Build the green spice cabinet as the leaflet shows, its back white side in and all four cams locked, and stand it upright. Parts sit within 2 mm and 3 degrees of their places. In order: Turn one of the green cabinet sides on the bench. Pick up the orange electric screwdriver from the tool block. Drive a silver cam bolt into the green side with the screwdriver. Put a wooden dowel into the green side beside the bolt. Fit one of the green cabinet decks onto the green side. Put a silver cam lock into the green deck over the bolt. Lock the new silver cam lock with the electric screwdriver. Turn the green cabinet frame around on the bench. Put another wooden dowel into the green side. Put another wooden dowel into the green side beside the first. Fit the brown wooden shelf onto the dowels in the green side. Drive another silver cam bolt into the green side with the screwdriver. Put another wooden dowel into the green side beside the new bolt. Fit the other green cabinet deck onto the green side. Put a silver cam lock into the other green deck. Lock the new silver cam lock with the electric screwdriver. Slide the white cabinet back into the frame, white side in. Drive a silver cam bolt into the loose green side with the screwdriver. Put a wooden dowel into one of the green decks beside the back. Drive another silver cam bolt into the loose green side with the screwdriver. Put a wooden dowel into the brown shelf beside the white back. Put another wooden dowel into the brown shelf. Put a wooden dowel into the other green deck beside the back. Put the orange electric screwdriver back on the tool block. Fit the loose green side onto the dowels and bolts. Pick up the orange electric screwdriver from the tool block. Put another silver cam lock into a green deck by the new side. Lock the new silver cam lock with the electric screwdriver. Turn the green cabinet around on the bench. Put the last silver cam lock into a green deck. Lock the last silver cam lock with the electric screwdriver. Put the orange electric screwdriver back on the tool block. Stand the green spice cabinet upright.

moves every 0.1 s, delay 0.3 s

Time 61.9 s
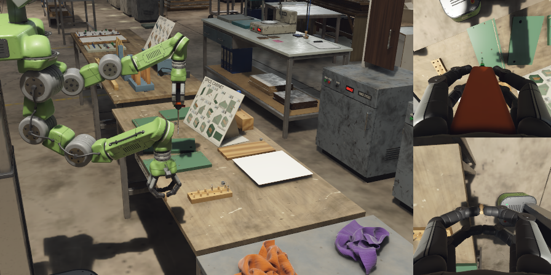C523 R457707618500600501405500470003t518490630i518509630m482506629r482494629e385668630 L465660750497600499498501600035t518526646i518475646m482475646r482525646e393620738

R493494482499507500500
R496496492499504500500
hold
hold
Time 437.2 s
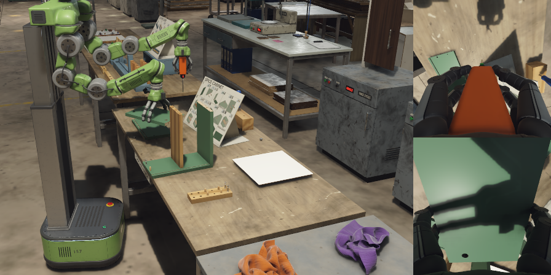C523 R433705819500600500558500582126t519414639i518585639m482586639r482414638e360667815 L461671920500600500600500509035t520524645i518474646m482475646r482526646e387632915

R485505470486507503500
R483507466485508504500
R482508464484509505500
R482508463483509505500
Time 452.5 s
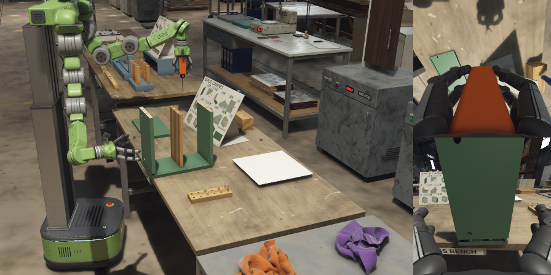C523 R416710735592500539539500408126t518403631i518596633m482597632r482403632e341679778 L461671920500600500600500509035t519524645i518474646m482475646r482526646e387632916

R499472501e500477501 L499472501i499544477m499543477r499457478e502473500
R499475501e501477500 L498475501i499544477m499543477r499457478e501475500
R499481501e501478497 L498480501i499544477m499543477r499457478e501480500
R499489500e501484496 L498488501i499544477m499543477r499457478e501488500
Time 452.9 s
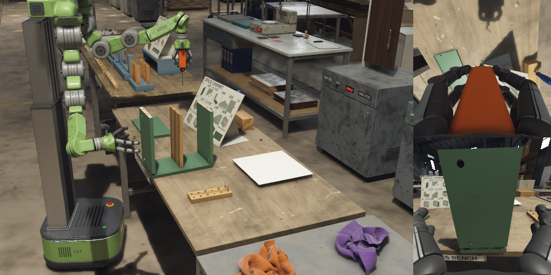C523 R416700735592500539539500408126t518403631i518596633m482597632r482403632e341669779 L461660920500600500600500509035t520524645i518474646m482475646r482526646e388621916

R499496500 Li499544477m499543477r499457478
Li499544477m499543477r499457478
Li499544477m499543477r499457478
L499498501i499544477m499543477r499457478
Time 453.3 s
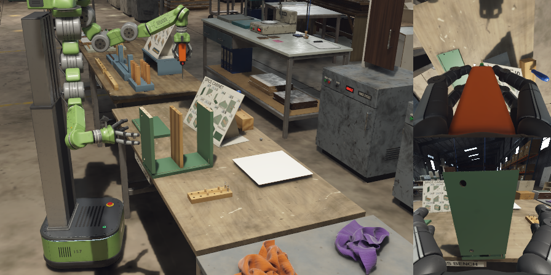C523 R416692735592500539539500408126t518403631i518596633m482597632r482403632e341660778 L461652920500600500600500509035t520524645i518474646m482475646r482526646e387613915

Li499544477m499543477r499457478
R498495500499500498500t500508506i500494504m500494504r500505503 Li499544477m499543477r499457478
R499489498497501495500t500513510i500488508m500488508r500511507 Li499544477m499543477r499457478
R500478495495504490500t500514510i500488508m500488508r500512507 Li499544477m499543477r499457478
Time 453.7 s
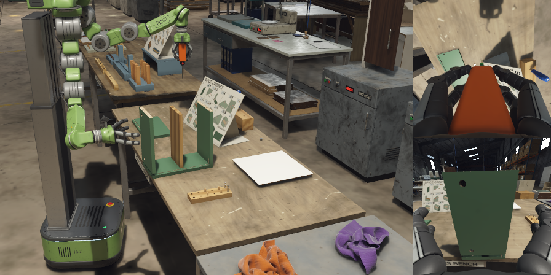C523 R416692735592500539539500408126t518403631i518596633m482597632r482403632e341660778 L461652920500600500600500509035t520524645i518474646m482475646r482526646e387613916

R501466493492506483500t500512508i500490507m500490506r500510507 Li499544477m499543477r499457478
R502459491490507479500t500511507i500488507m500489507r500510507 Li499544477m499543477r499457478
R502459490491507479500t500509504i500488506m500488507r500511507 Li499544477m499543477r499457478
R502461490491506480500t500508502i500487504m500489505r500513505 Li499544477m499543477r499457478
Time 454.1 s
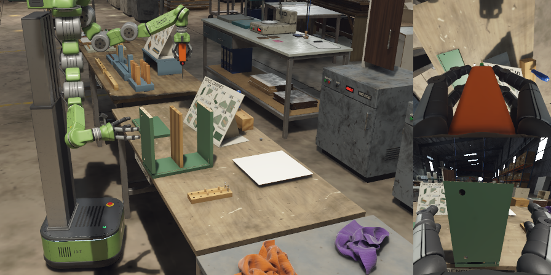C523 R416685733593492536535491407126t518417641i518586640m482586639r482413639e341660779 L461652920500600500600500509035t520524645i518474646m482475646r482526646e387613916

R501462491491506480500t500507501i500489502m500488503r500514503 Li499544477m499543477r499457478
R501464491492506481500t500504500i500490501m500489501r500511501 Li499544477m499543477r499457478
R502465491492506482500t500502500i500488500m500488500r500511500 Li499544477m499543477r499457478
R502465491492506482500t500503500i500488500m500489500r500512500 Li499544477m499543477r499457478
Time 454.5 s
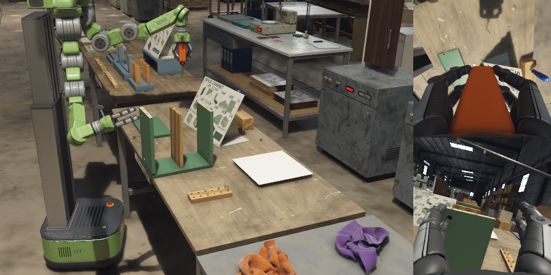C523 R418667728590468530520468407126t518429647i518571646m482573646r482427646e341660779 L461652920500600500600500509035t520524645i518474646m482475646r482526646e387613915

R501464491492507481500t500508500i500496500m500491500r500505500 Li499544477m499543477r499457478
R500462491492508480500t500510500i500496500m500496500r500505500 Li499544477m499543477r499457478
R497459489491509478500t500510500m500497500r500503500 Li499544477m499543477r499457478
R493459488492512476500t500500501i500492501m500494501r500508501 Li499544477m499543477r499457478
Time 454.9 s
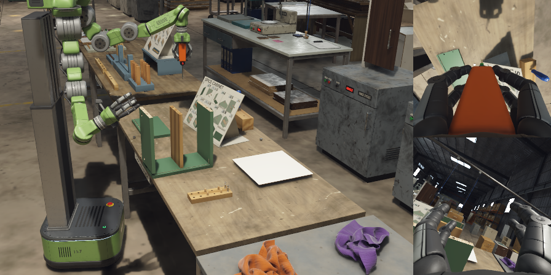C523 R419651724581448528500453411108t518433647i518557647m482559647r482442647e344658776 L461652920500600500600500509035t520524645i518474646m482475646r482526646e387613915

R488460487494514475500t500511501i500475499m500475499r500525499 Li499544477m499543477r499457478
R483463487496516475500t500501500i500501500m500500499r500500499 L498498501i499544477m499543477r499457478
R479465487498517474500t500509499i500494500m500493500r500507500 Li499544477m499543477r499457478
R477466488499517474500t500498499i500513500m500513500r500487500 Li499544477m499543477r499457478
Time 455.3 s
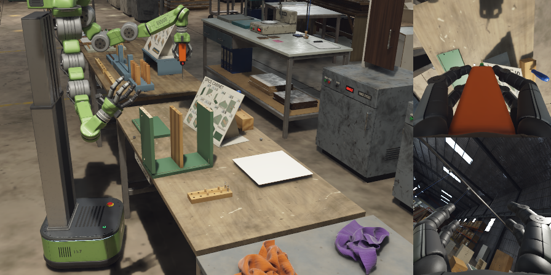C523 R417633718564427524469448420095t518442648i518552647m482553647r482447647e348656772 L461652920500600500600500509035t520524645i518474646m482475646r482526646e387613916

R476467488499518474500t500498499i500508499r500492500 Li499544477m499543477r499457478
R476468487500518475500 Li499544477m499543477r499457478
R477470487501517475500 Li499544477m499543477r499457478
R476474487503518476500 Li499544477m499543477r499457478
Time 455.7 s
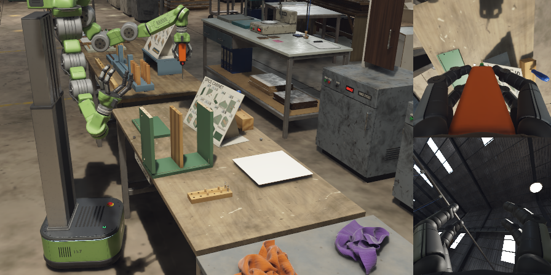C523 R407617711536408514433464435085t518448647i518549647m482549647r482451647e352655770 L461652920500600500600500509035t520524645i518474646m482475646r482526646e387613916

R475480487505518477500 Li499544477m499543477r499457478
R475485487508518477500 Li499544477m499543477r499457478
R474490487511517478500 Li499544477m499543477r499457478
R474496487513517479500 Li499544477m499543477r499457478
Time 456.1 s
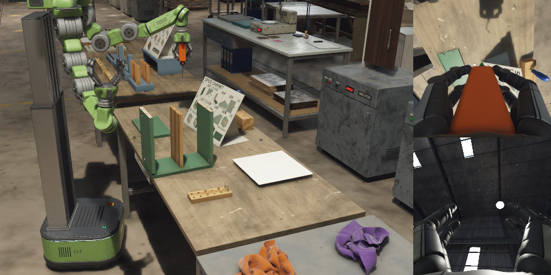C523 R396605705504400506410494457093t518446647i518555646m482554647r482446647e357651767 L461652920500600500600500509035t520524645i518474646m482475646r482526646e387613916

R474499487514517478500 Li499544477m499543477r499457478
R473501487515516478500 Li499544477m499543477r499457478
R474502487516515479500 Li499544477m499543477r499457478
R476503488518515480500 Li499544477m499543477r499457478
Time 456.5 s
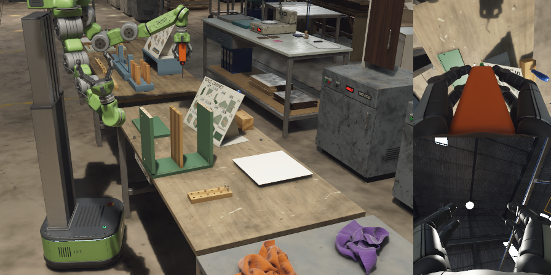C523 R385602698471404494406529485093t518446647i518555646m482554647r482446647e361649766 L461652920500600500600500509035t520524645i518474646m482475646r482526646e387613916

R479506489519514481500 Li499544477m499543477r499457478
R482511491521512483500 Li499544477m499543477r499457478
R486515492523510484500e508492503 Li499544477m499543477r499457478
R491513494518506487500e507492502 Li499544477m499543477r499457478
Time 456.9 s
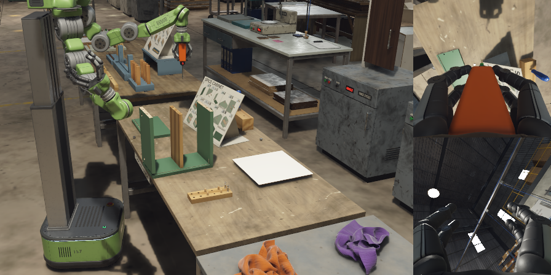C523 R374605691441421482419556518093t518446647i518555646m482554647r482446647e365646766 L461652920500600500600500509035t520524645i518474646m482475646r482526646e387613916

R495505498508502494500e504495501 Li499544477m499543477r499457478
Li499544477m499543477r499457478
R498499501500500499500 Li499544477m499543477r499457478
Li499544477m499543477r499457478
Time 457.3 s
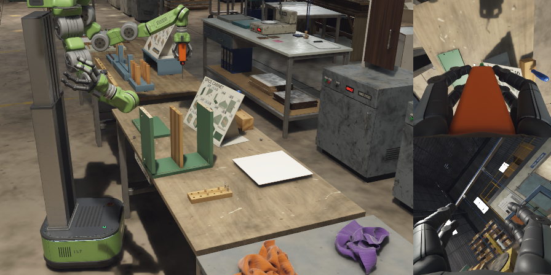C523 R368611688424442471436563544093t518446647i518555646m482554647r482446647e368643766 L461652920500600500600500509035t520524645i518474646m482475646r482526646e387613916

Li499544477m499543477r499457478
R497505500506501497500 Li499544477m499543477r499457478
R496515498517503491500 Li499544477m499543477r499457478
R495522496524504488500 Li499544477m499543477r499457478
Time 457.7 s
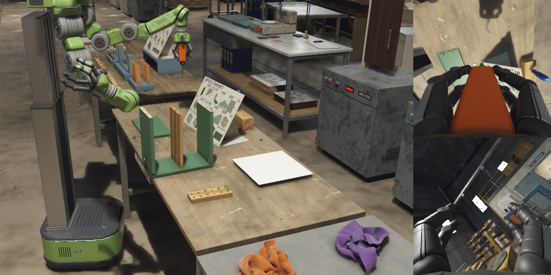C523 R368611687423443471436563544093t518446647i518555646m482554647r482446647e368642766 L461652920500600500600500509035t520524645i518474646m482475646r482526646e387613916

R496524495525504487500 Li499544477m499543477r499457478
R497524496525503487500 Li499544477m499543477r499457478
R498522497524502488500 Li499544477m499543477r499457478
R501522499524500489500 Li499544477m499543477r499457478
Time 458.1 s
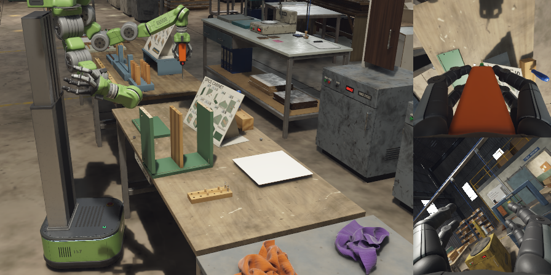C523 R367619685416462462447556563093t518446647i518555646m482554647r482446647e369642768 L461652920500600500600500509035t520524645i518474646m482475646r482526646e387613916

R505522501525498489500 Li499544477m499543477r499457478
R508523504526496490500 Li499544477m499543477r499457478
R511522507525495491500 Li499544477m499543477r499457478
R514521509524493491500 Li499544477m499543477r499457478
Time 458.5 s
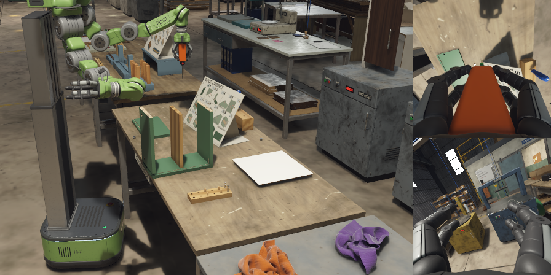C523 R368631684411493456456537582093t518446647i518555646m482554647r482446647e371640769 L461652920500600500600500509035t520524645i518474646m482475646r482526646e387613916

R517521511523491492500 Li499544477m499543477r499457478
R519521512524489492500 Li499544477m499543477r499457478
R521522513525488491500 Li499544477m499543477r499457478
R522523514526488491500 Li499544477m499543477r499457478
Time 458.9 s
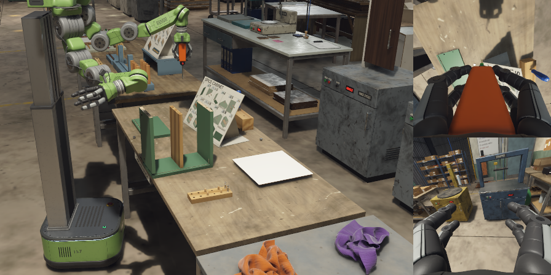C523 R374642686416523451452510587093t518446647i518555646m482554647r482446647e372638771 L461652920500600500600500509035t520524645i518474646m482475646r482526646e387613916

R523523515527487491500 Li499544477m499543477r499457478
R524520517526486491500 Li499544477m499543477r499457478
R524516520524485491500 Li499544477m499543477r499457478
R525512524523483491500 Li499544477m499543477r499457478
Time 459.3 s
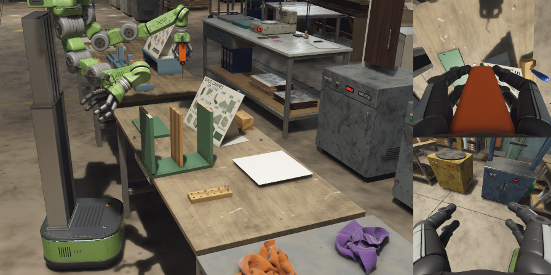C523 R384653692430552451436485576093t518446647i518555646m482554647r482446647e373637774 L461652920500600500600500509035t520524645i518474646m482475646r482526646e387613915

R527509528521481491500 Li499544477m499543477r499457478
R527505530519480491500 Li499544477m499543477r499457478
R525502530517480491500 Li499544477m499543477r499457478
R523500528515482492500 Li499544477m499543477r499457478
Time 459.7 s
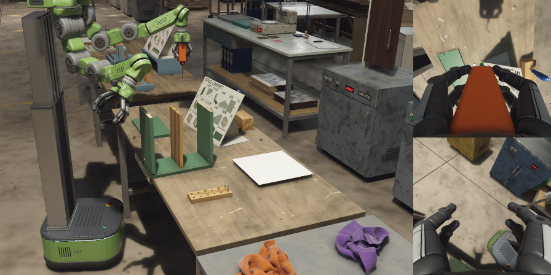C523 R397661701449576460418471549093t518446647i518555646m482554647r482446647e373634776 L461652920500600500600500509035t520524645i518474646m482475646r482526646e387613915

R520500525513484493500 Li499544477m499543477r499457478
R518500523512485494500 Li499544477m499543477r499457478
R518500522511486494500 Li499544477m499543477r499457478
R518499523511486494500 Li499544477m499543477r499457478
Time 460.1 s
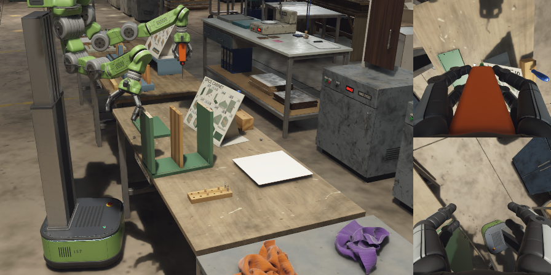C523 R409663714470590468405474516093t518446647i518555646m482554647r482446647e371632780 L461652920500600500600500509035t520524645i518474646m482475646r482526646e387613915

R519500524512485493500 Li499544477m499543477r499457478
R521500525513484493500 Li499544477m499543477r499457478
R523500528515482492500 Li499544477m499543477r499457478
R521500526514483493500 Li499544477m499543477r499457478
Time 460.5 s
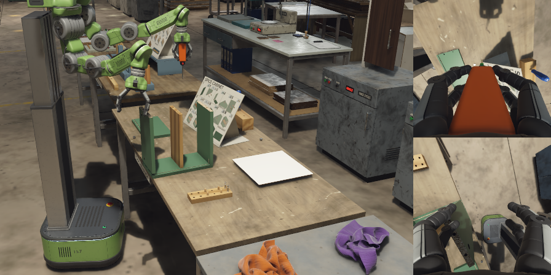C523 R419664724485597479402482490093t518446647i518555646m482554647r482446647e371630782 L461652920500600500600500509035t520524645i518474646m482475646r482526646e387613915

R515500519510488494500 Li499544477m499543477r499457478
R508500511505493496500 Li499544477m499543477r499457478
R502499504 Li499544477m499543477r499457478
R499498502501500500500 Li499544477m499543477r499457478
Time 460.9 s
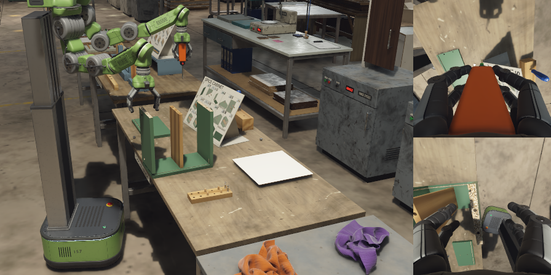C523 R429664736498600497407497464093t518446647i518555646m482554647r482446647e372628782 L461652920500600500600500509035t520524645i518474646m482475646r482526646e387613915

Li499544477m499543477r499457478
Li499544477m499543477r499457478
Li499544477m499543477r499457478
Li499544477m499543477r499457478
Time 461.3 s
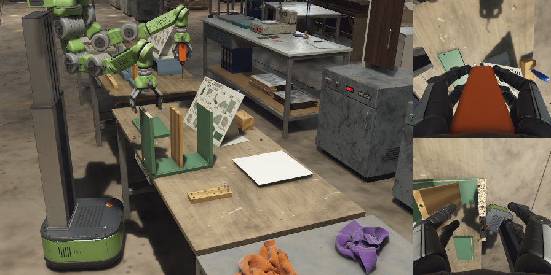C523 R431665737500600500408500460093t518446647i518555646m482554647r482446647e373628782 L461652920500600500600500509035t520524645i518474646m482475646r482526646e387613915

Li499544477m499543477r499457478
Li499544477m499543477r499457478
Li499544477m499543477r499457478
Li499544477m499543477r499457478
Li499544477m499543477r499457478
Li499544477m499543477r499457478
Li499544477m499543477r499457478
R498500500 Li499544477m499543477r499457478
R498504500 Li499544477m499543477r499457478
R498510501 Li499544477m499543477r499457478
R498520500e498511503 Li499544477m499543477r499457478
R498527500499499499500e495512504 Li499544477m499543477r499457478
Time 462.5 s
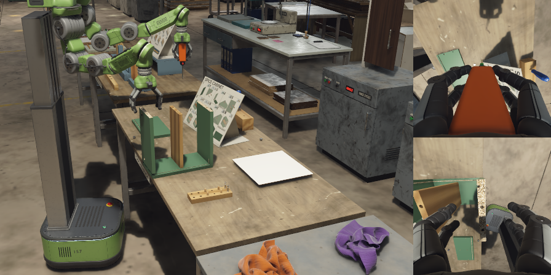C523 R431665737500600500408500460093t518446647i518555646m482554647r482446647e373628781 L461652920500600500600500509035t520524645i518474646m482475646r482526646e387613915

R498534500 Li499544477m499543477r499457478
R498536501 Li499544477m499543477r499457478
R498534501 Li499544477m499543477r499457478
R499530501 Li499544477m499543477r499457478
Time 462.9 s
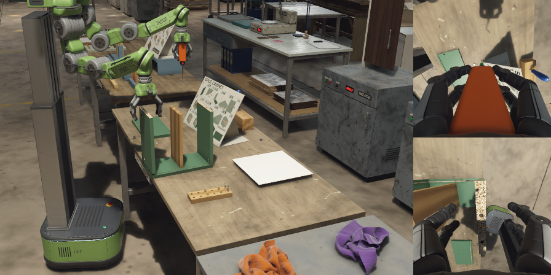C523 R430675737500600500409500459093t518446647i518555646m482554647r482446647e371632782 L461652920500600500600500509035t520524645i518474646m482475646r482526646e387613915

R499520501 Li499544477m499543477r499457478
R498512501 Li499544477m499543477r499457478
R498505501 Li499544477m499543477r499457478
Li499544477m499543477r499457478
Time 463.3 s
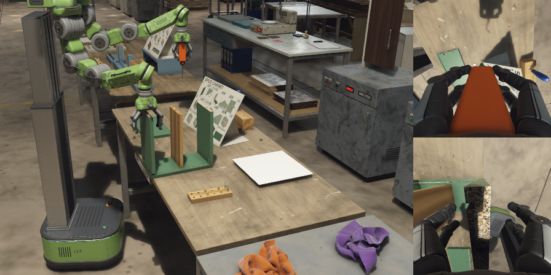C523 R430690737500600500409500459093t518446647i518555646m482554647r482446647e370641783 L461652920500600500600500509035t520524645i518474646m482475646r482526646e387613915

Li499544477m499543477r499457478
Li499544477m499543477r499457478
Li499544477m499543477r499457478
R499501500 Li499544477m499543477r499457478
R499504501 Li499544477m499543477r499457478
R499506501 Li499544477m499543477r499457478
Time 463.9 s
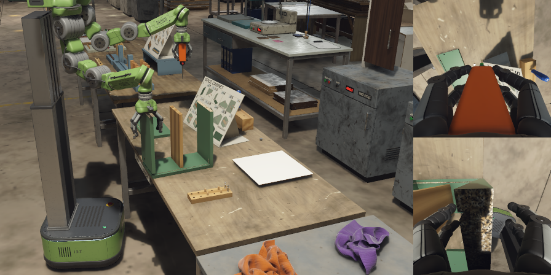C523 R430692737500600500409500459093t518446647i518555646m482554647r482446647e370643784 L461652920500600500600500509035t520524645i518474646m482475646r482526646e387613915

R498506501 Li499544477m499543477r499457478
R498505501 Li499544477m499543477r499457478
R498507501 Li499544477m499543477r499457478
R498510501 Li499544477m499543477r499457478
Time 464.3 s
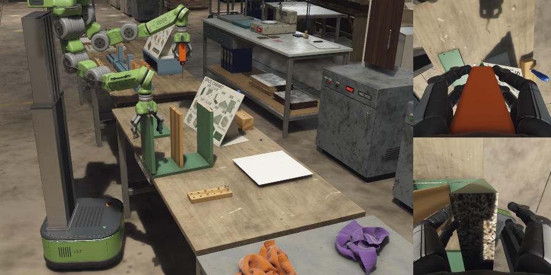C523 R430694737500600500409500459093t518446647i518555646m482554647r482446647e370644784 L461652920500600500600500509035t520524645i518474646m482475646r482526646e387613915

R498512501 Li499544477m499543477r499457478
R498514501 Li499544477m499543477r499457478
R498516501 Li499544477m499543477r499457478
R497517501 Li499544477m499543477r499457478
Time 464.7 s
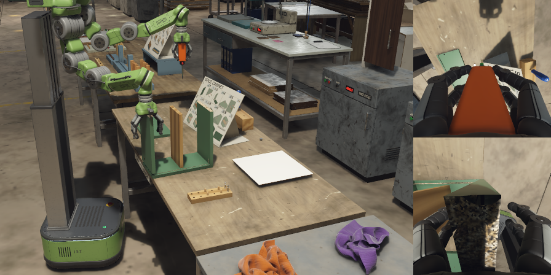C523 R431695737501600499409501459093t518446647i518555646m482554647r482446647e370644784 L461652921500600500600500509035t520524645i518474646m482475646r482526646e387613915

R497519501 Li499544477m499543477r499457478
R497521501 Li499544477m499543477r499457478
R497521501 Li499544477m499543477r499457478
R496522501 Li499544477m499543477r499457478
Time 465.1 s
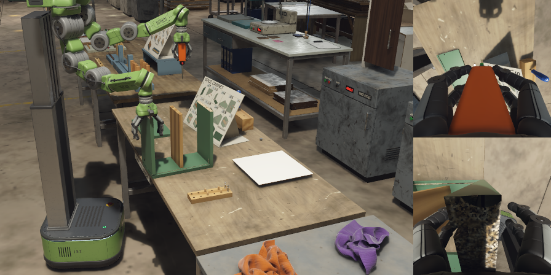C523 R431696737502600499409501459093t518446647i518555646m482554647r482446647e370645784 L461652921500600500600500509035t520524645i518474646m482475646r482526646e387613915

R496523501 Li499544477m499543477r499457478
Li499544477m499543477r499457478
Li499544477m499543477r499457478
Li499544477m499543477r499457478
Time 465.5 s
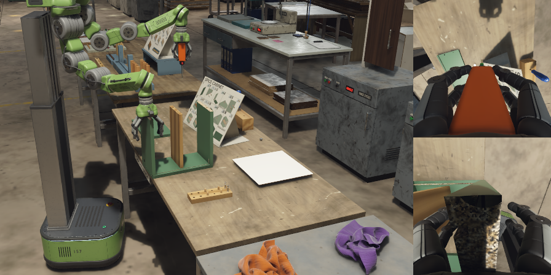C523 R431697737502600498409501459093t518446647i518555646m482554647r482446647e370645784 L460652921500600500600500509035t520524645i518474646m482475646r482526646e388613915

Li499544477m499543477r499457478
R496522501 Li499544477m499543477r499457478
R496523501 Li499544477m499543477r499457478
R495525501 Li499544477m499543477r499457478
R495525501 Li499544477m499543477r499457478
R495526501 Li499544477m499543477r499457478
Li499544477m499543477r499457478
Li499544477m499543477r499457478
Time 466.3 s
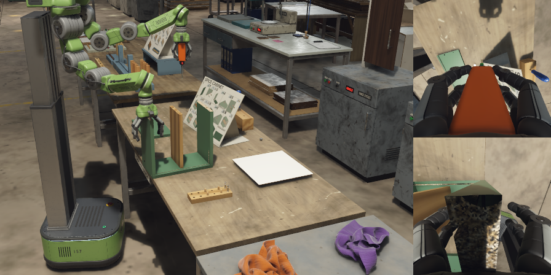C523 R431697737503600499409502459093t518446647i518555646m482554647r482446647e370645783 L460652921500600500600500509035t520524645i518474646m482475646r482526646e388613916

Li499544477m499543477r499457478
Li499544477m499543477r499457478
Li499544477m499543477r499457478
Li499544477m499543477r499457478
Li499544477m499543477r499457478
R495527502 Li499544477m499543477r499457478
Li499544477m499543477r499457478
Li499544477m499543477r499457478
Li499544477m499543477r499457478
Li499544477m499543477r499457478
Li499544477m499543477r499457478
Li499544477m499543477r499457478
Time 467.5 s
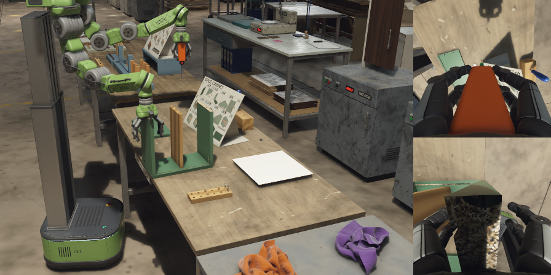C523 R431697737503600499409502459093t518446647i518555646m482554647r482446647e370645783 L460652921501600500600500509035t520524645i518474646m482475646r482526646e388613915

R495527501 Li499544477m499543477r499457478
Li499544477m499543477r499457478
Li499544477m499543477r499457478
R501504497501500500500 Li499544477m499543477r499457478
R499509499501500501500 Li499544477m499543477r499457478
R496513501500500502500
R492500504 Li499544477m499543477r499457478
R493483503501500503500
R495465502501500502500
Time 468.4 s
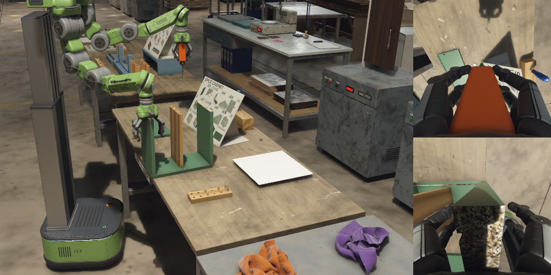C523 R432697736503600499409502459093t518446647i518555646m482554647r482446647e370645783 L461652920500600500600500509035t520524645i518474646m482475646r482526646e388613915

R496453501
R496455502501500501500
R497461502
R498473501500500501500
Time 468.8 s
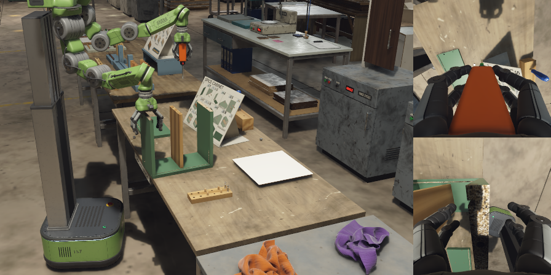C523 R430687737500600500409500459093t518446647i518555646m482554647r482446647e370641783 L461652920500600500600500509035t520524645i518474646m482475646r482526646e387613915

R498483500
R499492501500500501500
hold
hold
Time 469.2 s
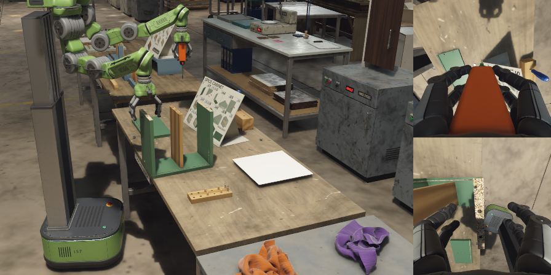C523 R429673737499600501409499459093t518446647i518555646m482554647r482446647e371632782 L461652920500600500600500509035t520524645i518474646m482475646r482526646e387613915

hold
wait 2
R498500500
hold
R498500500
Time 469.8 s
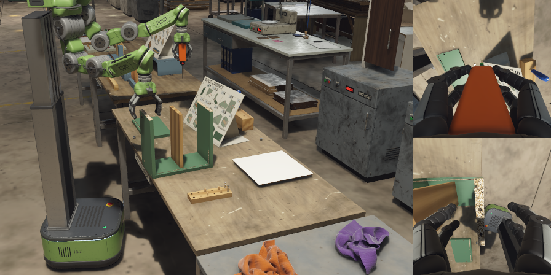C523 R430672737498600501409498460093t518446647i518555646m482554647r482446647e372630782 L461652920500600500600500509035t520524645i518474646m482475646r482526646e387613915

hold
hold
hold
hold
hold
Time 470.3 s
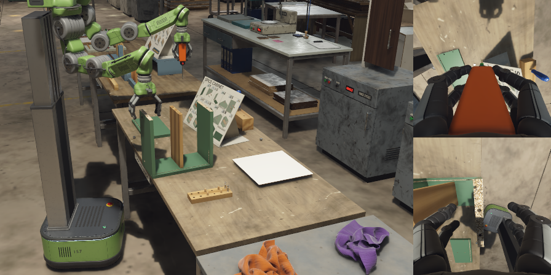C523 R429672737498600501409498460093t518446647i518555646m482554647r482446647e372630782 L461652920500600500600500509035t520524645i518474646m482475646r482526646e387613915

hold
Rt500499500i500501500m500501500r500499500
Rt500494501i500506501m500506501r500494501
Rt500490502i500513501m500513501r500487501
Rt500487501i500516500m500516500r500483500
Rt500487499i500513499m500513499r500487499
Rt500490498r500493499
Rt500495499
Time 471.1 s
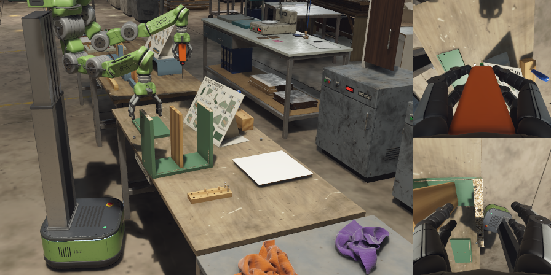C523 R429672737498600501409498460111t518437648i518564647m482564648r482436648e372630782 L461652920500600500600500509035t520524645i518474646m482475646r482526646e387613915

hold
hold
R497500509500504500500t500509500i500493500m500494500r500506500 L497498506500499500500
R495502519500509500500t500512500i500488500m500489500r500512500 L495498514500497500500
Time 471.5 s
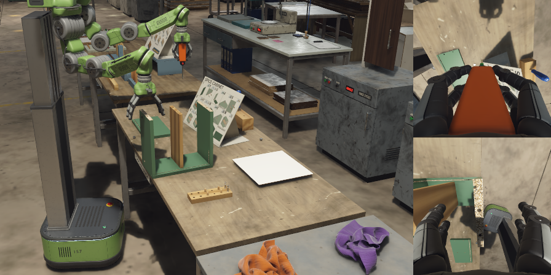C523 R429672737498600501409498460126t518426647i518574646m482574647r482426647e372630782 L461652920500600500600500509035t520524645i518474646m482475646r482526646e387613915

R492505533500514500500t500511500i500488500m500489500r500512500 L492497526500494500500
R490506545500519500500t500508500i500488500m500490500r500511500 L489497537500492500500
R489507550500522500500t500506500i500488500m500490499r500511500 L487497546500491500500
R490508549500522500500t500505500i500488500m500490500r500511500 L486496550500490500500
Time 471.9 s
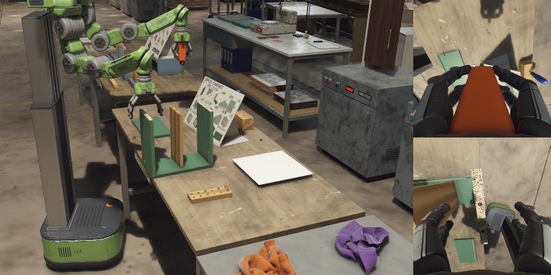C523 R428673742498600501405498468114t518436647i518565647m482565647r482435647e370632784 L460652924500600500599500512035t520524645i518474646m482475646r482526646e387613917

R492509548501521500500t500505500i500488500m500489500r500511500 L486496550500489500500
R493509547501521501500t500507499i500488495m500488498r500511497 L487496549500489500500
R493509547501522501500t500508500i500488491m500489496r500511493 L488496544500490500500
R494510550501524500500t500508499i500487485m500488489r500512487 L489496538500491500500
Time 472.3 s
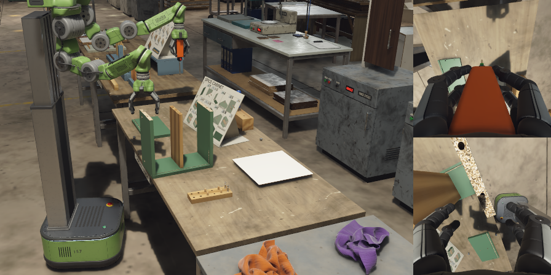C523 R425676763499600501400499500092t518444647i518551647m482553647r482448647e362639796 L455651944500600500596500527035t520524645i518474646m482475646r482526646e384612925

R495510553500525500500t500509497i500488488m500487485r500512486 L491497527501493500500
R496510556500525501500t500509494i500489493m500489489r500511491 L494497517501496500500
R498510555501525500500t500509491i500490498m500490494r500511496 L497498507
R500511554501525500500t500511487i500495499m500490498r500510499
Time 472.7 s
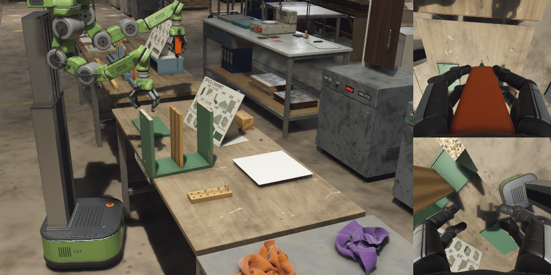C523 R422681785499600501406499534065t518453646i518534635m482537640r482464637e355645805 L451650963500600499591500541035t520524645i518474646m482475646r482526646e383611934

R502510552501524500500t500511490i500495500m500494500r500506500
R503509550501523500500t500509494i500496500m500495500r500505500
R504509548501522500500t500507498m500497500
R506508548501522500500t500507500
